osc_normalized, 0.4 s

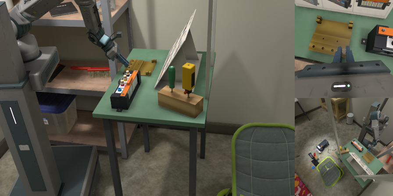R 174 -476 62, 5 -60 -80, -100 -9 0, 12. Base. Camera -1382 -698 856, 84 7 -54, 4 -100 -6

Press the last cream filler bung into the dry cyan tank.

[-0.472, 0.018, 0.275, 0.032, 0.003, -0.314, 0.87, 0.000, 0.000, 0.000]
